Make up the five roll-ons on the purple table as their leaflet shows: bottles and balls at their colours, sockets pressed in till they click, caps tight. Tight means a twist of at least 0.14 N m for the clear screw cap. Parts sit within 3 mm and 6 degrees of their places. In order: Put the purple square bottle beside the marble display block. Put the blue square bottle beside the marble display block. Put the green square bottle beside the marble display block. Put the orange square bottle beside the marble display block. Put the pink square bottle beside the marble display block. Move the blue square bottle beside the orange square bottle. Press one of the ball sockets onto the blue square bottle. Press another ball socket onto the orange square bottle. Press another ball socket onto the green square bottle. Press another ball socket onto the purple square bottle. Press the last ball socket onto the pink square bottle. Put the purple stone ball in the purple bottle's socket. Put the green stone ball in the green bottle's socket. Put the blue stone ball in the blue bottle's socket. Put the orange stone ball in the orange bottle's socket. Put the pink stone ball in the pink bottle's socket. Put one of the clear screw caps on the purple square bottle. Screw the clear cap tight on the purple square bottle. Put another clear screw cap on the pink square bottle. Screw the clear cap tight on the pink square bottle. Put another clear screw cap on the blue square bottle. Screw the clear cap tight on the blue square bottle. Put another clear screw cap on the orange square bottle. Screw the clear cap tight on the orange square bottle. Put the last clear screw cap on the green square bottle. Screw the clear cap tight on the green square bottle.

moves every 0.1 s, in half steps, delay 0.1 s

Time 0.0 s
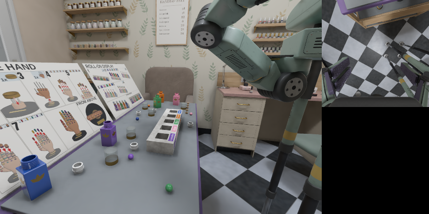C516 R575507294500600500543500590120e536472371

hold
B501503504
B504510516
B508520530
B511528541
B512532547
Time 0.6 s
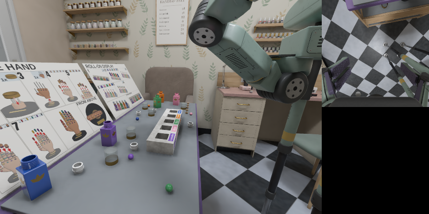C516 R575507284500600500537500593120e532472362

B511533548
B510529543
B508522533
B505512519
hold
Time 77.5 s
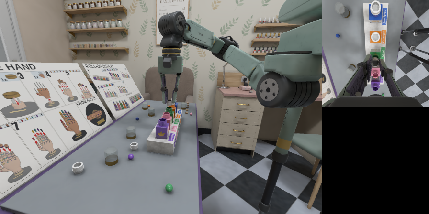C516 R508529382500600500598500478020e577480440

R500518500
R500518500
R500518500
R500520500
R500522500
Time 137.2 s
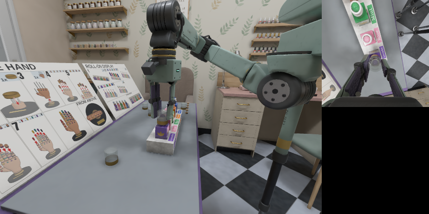C516 R501533351500600500581500441031e548482428

R500504500500604500500e497504500
R500504500500606500500e500502500
R499504501500606500500e499502499
R499504501500606500500e496506499
R499504501500604500500e499500499
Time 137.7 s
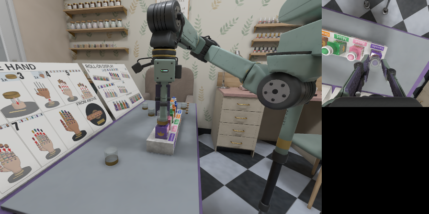C516 R501533351500600499484499401031e547482429

R499504501501604499500e496504499
R499504501501608499500e501494499
R499504501500608500500e501498499
R500504500500608500500e506490497
R499504501501604499500e504488496
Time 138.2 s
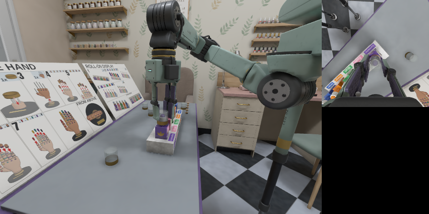C516 R501533351500600499412500452031e548482428

R499504501501600499500e503490497
R499504501500562500500
R500502500500520500500
hold
hold
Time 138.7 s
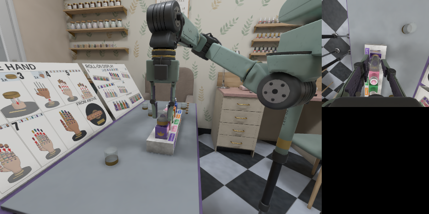C516 R501533351500600500401500516031e549479428

R500502503500454500510e487530507
R500502503500408500500
R500502500500392500500
R501500499500392500500
R500500500500392500500e487522499
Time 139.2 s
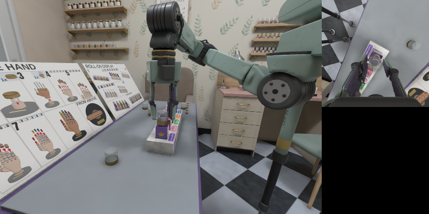C516 R501533352500600500407500462041e545487429

R500502500500394500500
R500500500501394501500e497500497
R500500500500390500500e501494499
R500500500500392500500e503494500
R500500500500392500500e497506500
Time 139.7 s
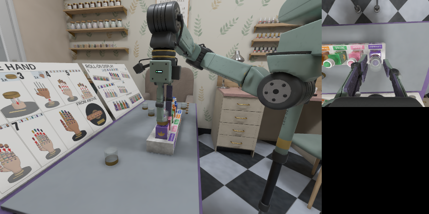C516 R501533351500600500485500401041e543491429

R500500500500392500500e499502499
R500500500500392500500e503494500
R500500500500392500500e500500500
R500500500500392500500e499500499
R500500500500392500500e499504501
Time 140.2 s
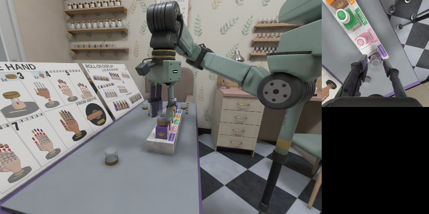C516 R501533351500600500578500437041e543491429

R500500500500390500500e504494501
R500502500500392500500e499506501
R500500500500390500500e500500500
R500500500500394500500e500498500
R500500500500392500500e503494500
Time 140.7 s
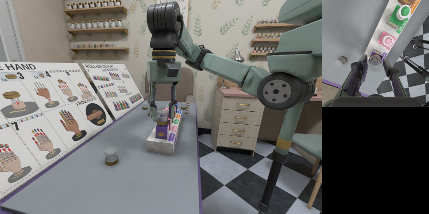C516 R501533351500600500590500544041e543491429

R500500500500390500500e499502499
R500500500500390500500e499502499
R500500500500390500500e503496500
R500500500500392500500e500500500
R500500500500392500500e503494500
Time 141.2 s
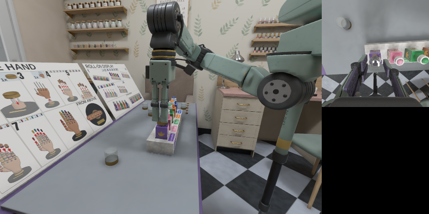C516 R501534351500600500518500598041e544491429

R500500500500400500460e499500499
R500500500500434500460
R500500500500474500460
R500500500500532500500
R500500500500580500500
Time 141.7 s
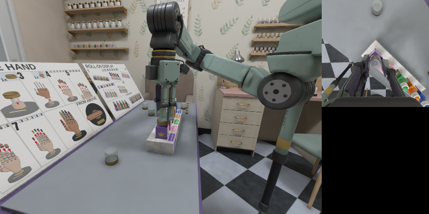C516 R501534351500600500452500588032e543491429

R500500500500600500500
R500500500500602500500
R500500500500600500500e513476498
R500500500500602500500e508482497
R500500500500604500500e501496499
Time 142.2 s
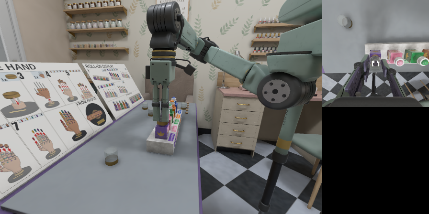C516 R501534351500600500542500591031e548482428

R500500500500604500500e501500501
R500500500500604500500e500502500
R500500500500602500500e497506500
R500500500500602500500e500500500
R500500500500602500500e500498500
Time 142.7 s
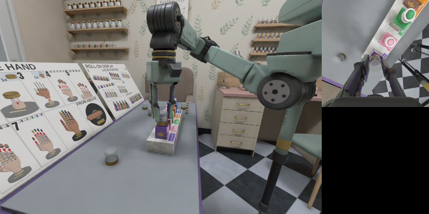C516 R501534351500600500597500525031e547483429

R500500500500604500500e501494499
R500500500500602500500e497504500
R500500500500602500500e500502500
R500500500500602500500e499502499
R500500500500604500500e501494499
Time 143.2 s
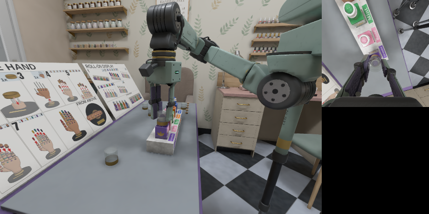C516 R501534351500600500575500434031e548482429

R500500500500602500500e500498500
R500500500500602500500e497506500
R500500500500602500500e500500500
R499500501500604500500e497504500
R499500501500604500500e503496500
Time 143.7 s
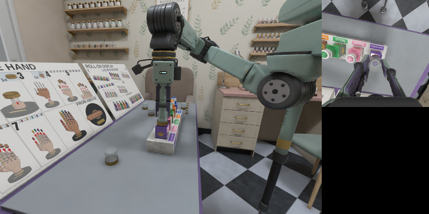C516 R501534351500600500477500403031e547483429

R500500500500604500500e500500500
R500500500500604500500e498498496
R500500500500602500500e499500499
R500500500500602500500e506488497
R500500500500602500500e507484496
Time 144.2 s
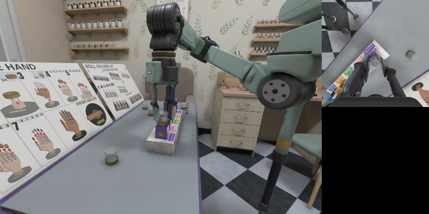C516 R501534351500600500410500456031e548482429

R499500501500596500500e506488497
R499500501500558500500
hold
hold
hold
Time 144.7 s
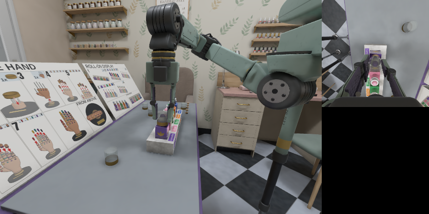C516 R501534351500600500402500520031e549479428

R500500500501454501510e487526505
R500500500501408501500
R500500500500392500500
R500500500500390500500
R501502499500390500500e483532500
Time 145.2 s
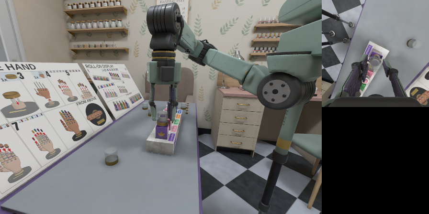C516 R501534352500600500406500466041e545487429

R500502500500392500500e490518499
R500500500500388500500e501496499
R501500499500390500500
R501500499500390500500e499498499
R500500500500392500500e501494499
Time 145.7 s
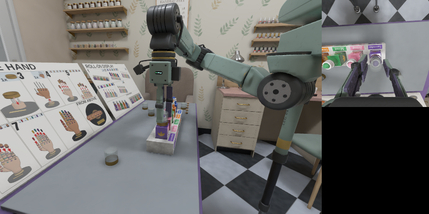C516 R501534351500600500483500401041e543492429

R500498500501390501500e503492500
R500500500500392500500e497506500
R500500500500392500500e500502500
R500500500500392500500e504494501
R500500500500390500500e501498501
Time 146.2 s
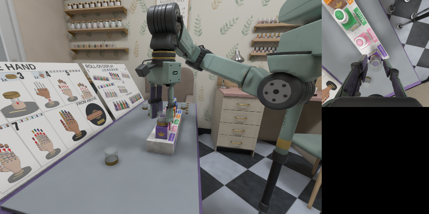C516 R501534351500600500576500435041e543492429

R500500500500392500500e500500500
R500502500500390500500e499502499
R500500500500390500500e503494500
R500500500500392500500e497506500
R500500500500392500500e500502500
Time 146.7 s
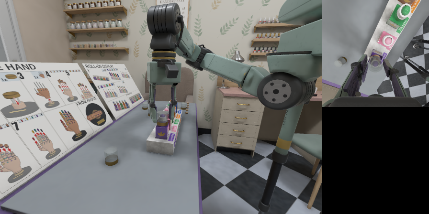C516 R501534351500600500594500534041e543491429

R500500500500388500500e500500500
R500498500500390500500e501494499
R500500500500390500500e497506500
R499502501500392500500e499502499
R500500500500392500500e503492500
